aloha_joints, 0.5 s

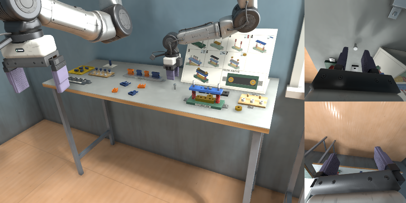R joints 29 -10 16 88 -18 -113 -17, 547 -257 1119, 0 0 -100, 0 -100 0, 94. L joints -16 13 -92 90 -17 -79 -15, -103 -25 877, 1 0 -100, -94 35 -1, 38. Torso joints 643. Base. Camera 968 80 1304, -87 -18 -47, -16 98 -8
[-0.282, 0.221, -1.606, 1.571, -0.302, -1.371, -0.255, 0.40, 0.507, -0.183, 0.285, 1.532, -0.320, -1.969, -0.297, 1.00, 0.643, 0.000, 0.000, 0.000]

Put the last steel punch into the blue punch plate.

[-0.281, 0.211, -1.604, 1.535, -0.300, -1.343, -0.249, 0.40, 0.507, -0.183, 0.285, 1.532, -0.320, -1.969, -0.297, 1.00, 0.643, 0.000, 0.000, 0.000]
